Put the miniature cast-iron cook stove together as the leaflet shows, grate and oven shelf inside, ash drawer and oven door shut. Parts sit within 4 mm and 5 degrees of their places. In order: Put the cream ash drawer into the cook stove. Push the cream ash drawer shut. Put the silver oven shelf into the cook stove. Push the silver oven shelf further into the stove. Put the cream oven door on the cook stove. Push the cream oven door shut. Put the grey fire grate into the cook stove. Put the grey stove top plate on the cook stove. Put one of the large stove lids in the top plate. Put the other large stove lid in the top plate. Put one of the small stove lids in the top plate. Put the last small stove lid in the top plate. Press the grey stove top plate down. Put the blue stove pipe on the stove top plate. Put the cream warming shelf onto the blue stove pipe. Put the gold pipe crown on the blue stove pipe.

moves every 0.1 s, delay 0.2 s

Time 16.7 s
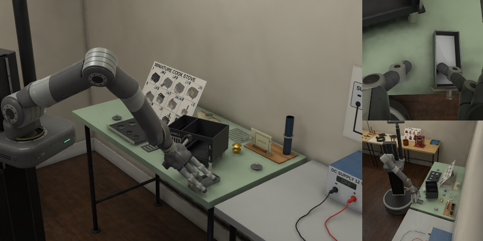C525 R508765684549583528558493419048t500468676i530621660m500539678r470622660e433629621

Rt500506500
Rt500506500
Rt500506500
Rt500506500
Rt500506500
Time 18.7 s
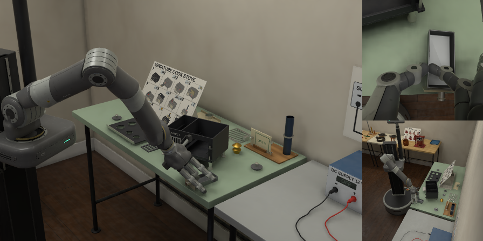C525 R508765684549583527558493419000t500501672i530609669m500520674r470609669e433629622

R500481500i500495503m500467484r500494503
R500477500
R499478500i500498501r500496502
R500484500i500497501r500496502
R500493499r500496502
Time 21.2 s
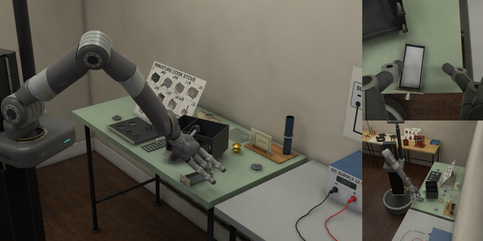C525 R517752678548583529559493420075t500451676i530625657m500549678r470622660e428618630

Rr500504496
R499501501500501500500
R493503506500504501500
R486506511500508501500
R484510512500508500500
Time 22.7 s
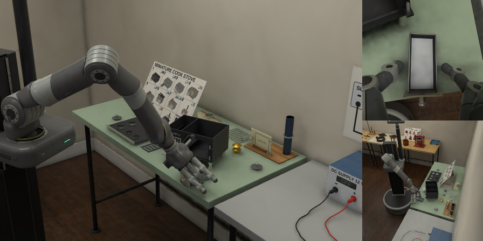C525 R511765683551583523550493413074t500451676i530625657m500548678r470622660e433628625

hold
Rt500505500m500495500
Rt500505500m500495500
Rt500505500m500495500
Rt500505500m500495500
Rt500505500m500495500
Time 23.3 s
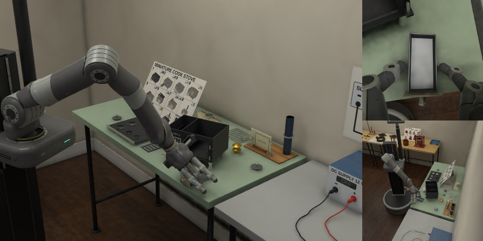C525 R511765683551583523550493413062t500456676i530625657m500541678r470621660e433628625

Rt500505500m500495500
Rt500501500m500499500
Rt500510498i500497503m500484496r500502498
Rt500521494i500493506m500468489r500498501
Rt500530490i500493506m500456482r500495504
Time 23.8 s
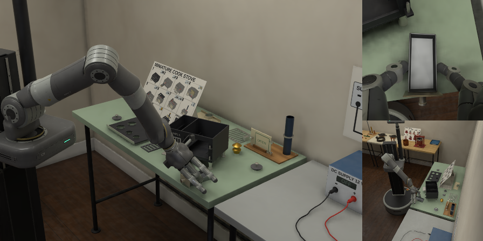C525 R511765683551583523550493413053t500461676i530625657m500537678r470621661e433628625

R499497500i500492506m500458483r500493505
R499494500t500530490i500492506m500457483r500495504
R500488500i500492506r500497502
R500481500i500492505
R500477500i500492505r500499500
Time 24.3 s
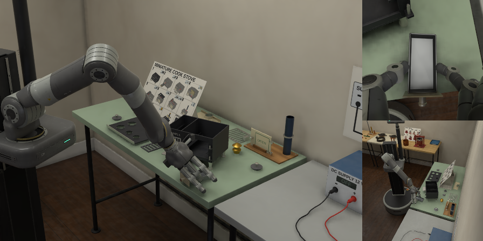C525 R511762683551583523549493413050t500462675i530613667m500536677r470609670e432626626

R499478500i500492505r500501499
R500484500i500492505
R500493500i500492504
R500498500
hold
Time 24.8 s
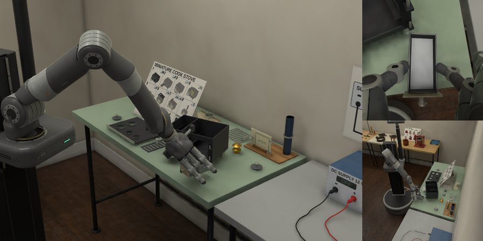C525 R511753683551583523550493413050t500462675i530599675m500536677r470603673e428617631

Ri500496501
R495499503500498500500
R487498508500495500500
R477495514500491499500
R468492520500487499500
R461491525500484500500
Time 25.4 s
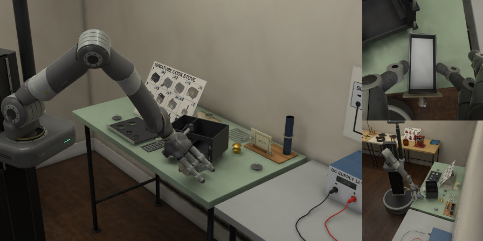C525 R507753685550583525554493416050t500462675i530594676m500536677r470603673e426616629

R457492528500482500500
R458495527500482500500
R463501524500484500500
R470506520500487501500
R479507514500491501500e505509492
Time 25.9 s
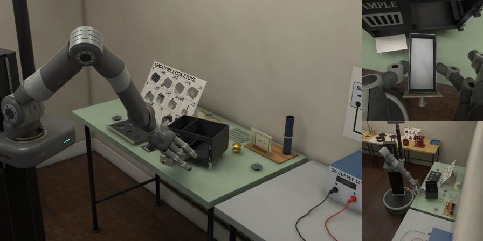C525 R486749700541582539577492437050t500462675i530594676m500536677r470603673e422613625

R487505508501495500500e505509491
R495502502501498500500e502504496
hold
hold
hold
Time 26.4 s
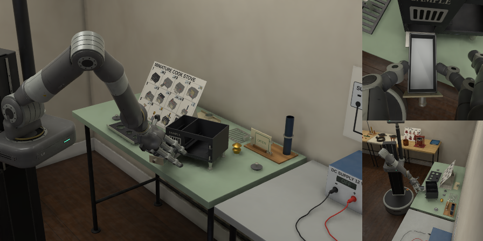C525 R477752705536582544584492446050t500462675i530594676m500536677r470603673e423616623

R503500505500500501500
R506502511500499502500
R508502514
R508500516501500500500
R509500517
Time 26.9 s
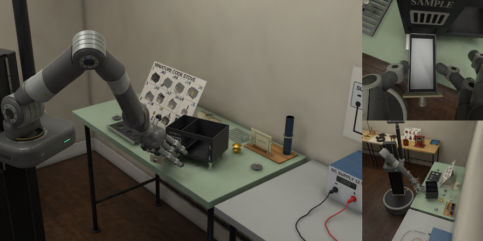C525 R480753709534583544585494447050t500462675i530594676m500536677r470603673e426616628

R510500519501500499500
R510500517
R507500513
R504500507
hold
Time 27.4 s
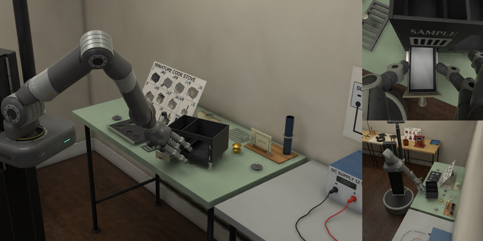C525 R485753718534582545584494447050t500462675i530594676m500536677r470603673e430618635

hold
hold
Rt500522494m500466489r500504498
Rt500508499m500488498r500501499
Rt500499500m500501500r500500499
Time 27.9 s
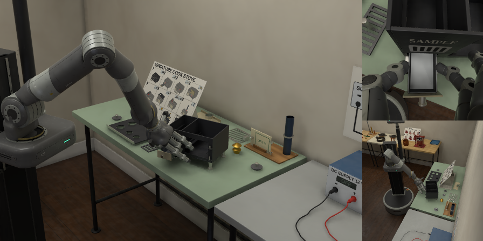C525 R485753719535582545584494447050t500462675i530594676m500536677r470603673e430619636

Rt500498500m500502500r500499501
Rt500497500m500502500r500496503
Rt500496500m500503500r500498502
Rt500487500i500514493m500512500r500510493
Rt500487500i500517491m500513500r500511493
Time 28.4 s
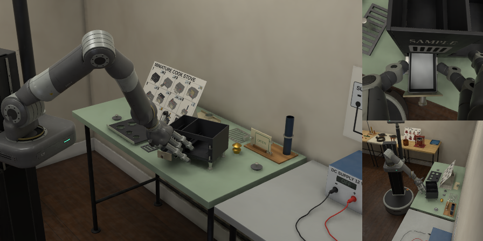C525 R485753719535582545584494447057t500459676i530594676m500539678r470602674e430618635

Rt500490500i500521488m500510500r500516488
Ri500515490m500504500r500511492
Ri500512491r500508494
Ri500508493r500508493
R499500498i500506495
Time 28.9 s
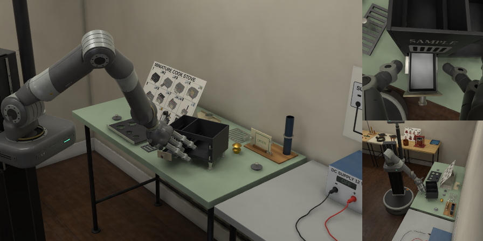C525 R485753719535582545584494447081t500447676i530619662m500551678r470619662e430618635

R494499490r500505496
R488498480r500505496
R484498471
R481498467
R477498469
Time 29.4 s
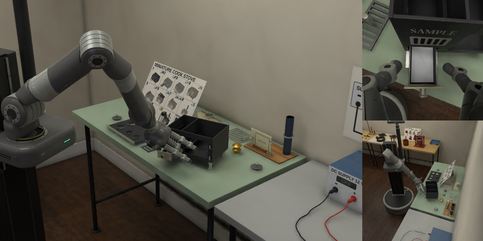C525 R482753713535582545584493447081t500447676i530625657m500551678r470624658e427618627

R474498475500499502500
R472499490500498504500
R472501505500497506500
R480502515499498505500
R491501519499499503500
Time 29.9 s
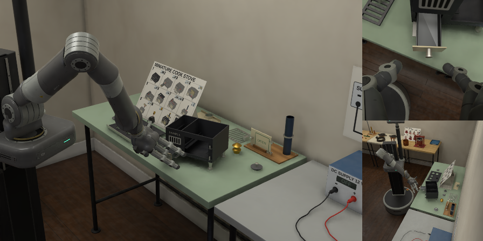C525 R468752702531583546586497448081t500447676i530625657m500551678r470623658e420614618

R502500522500499502500
R510499524
R514499525
R514499525
R512499522
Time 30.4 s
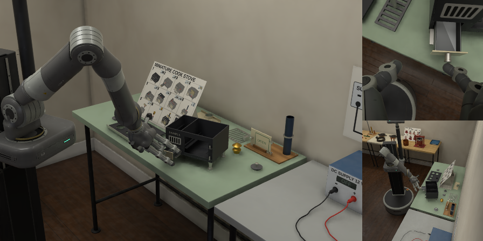C525 R467752713527585546587500450081t500447676i530625657m500551678r470623658e424613631

R510499518
R508500513
R505499509
R502500504
hold
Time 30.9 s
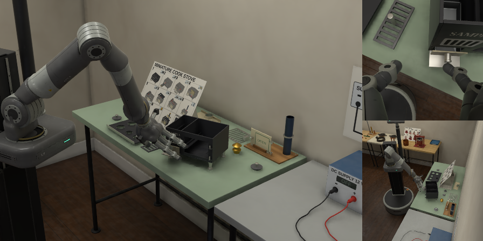C525 R473752723526585546587500450081t500447676i530625657m500551678r470623658e426613641

hold
hold
R495493491t500509500m500492500
R490487481t500512500m500488500
R489484472498498499500t500512500m500488500
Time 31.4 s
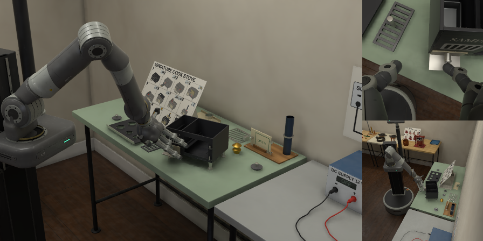C525 R472751722527585546587500450079t500448676i530625657m500550678r470623658e425612640

R493485466496495498500t500512500m500488500
R501488458493492496500t500512500m500488500
R507491449491488495500t500512500m500488500
R510492444489485494500t500508500m500493500
R512493441488485494500t500508498i500498502m500489497r500500499
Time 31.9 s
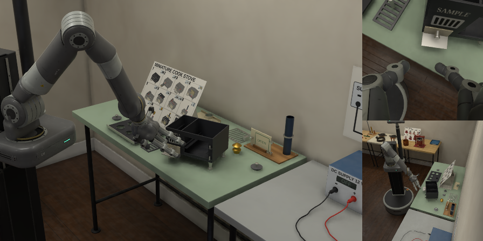C525 R470744702527587541592490461042t500465676i530625657m500531678r470623658e412602635

R512492441488485495500t500503500i500501500m500497500r500501498
R511492441488484496500t500506499i500499501m500491498r500501499
R511492441488484497500t500515496i500496504m500479493r500500499e488493500
R512492441489484498500t500502499i500499500m500496499r500505496e491496497
R512492441489483499500t500498501i500502498m500507502
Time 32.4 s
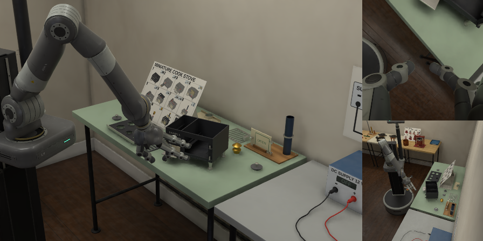C525 R476739669525592529597476494019t500475675i530622659m500517676r470619662e403596632

R512492440490483499500m500513505
R512492440491483499500r500505496
R512493441491483500500m500503501
R512493441492483501500
R512492442492483502500r500501499
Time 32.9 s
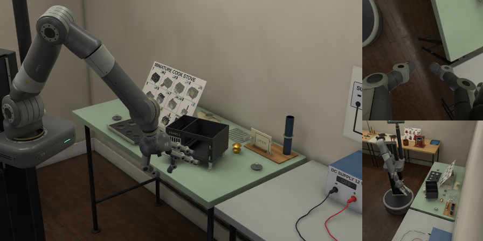C525 R482735636519596520592476530027t500474675i530624657m500524678r470624658e400597624

R511492441493482502500
R512492441494482502500
R512493441495483502500
R512493441496482503500
R512493441497482503500
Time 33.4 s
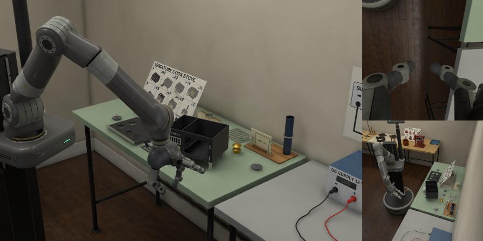C525 R488731603510599513577484562027t500474676i530624657m500524678r470625657e403605612

R512493441497483503500
R510493445498483503500
R509494452499485503500
R507496464499489502500
R505497476499493501500
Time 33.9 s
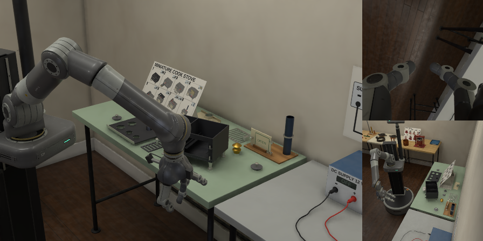C525 R493727572500599512553490584027t500474676i530624657m500524678r470625657e410619600

R503498488499496500500
hold
hold
hold
hold
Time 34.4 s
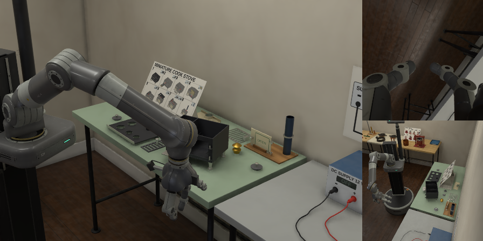C525 R494726566498599511547491588027t500474676i530624657m500524678r470625657e412623598

hold
B501500501
B503500507
B507500516
B511500526
R502500501 B515500534
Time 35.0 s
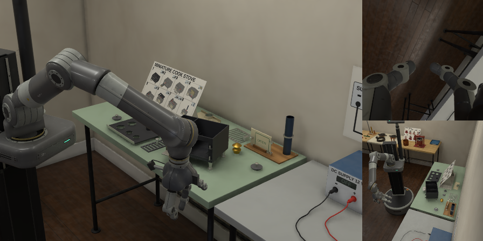C525 R496726567498599511546491588027t500474676i530624657m500524678r470625657e415623598

R501500501 B518501541
B521501548
R500500501 B524501554
R500500501 B527501560
R501500501 B530502567
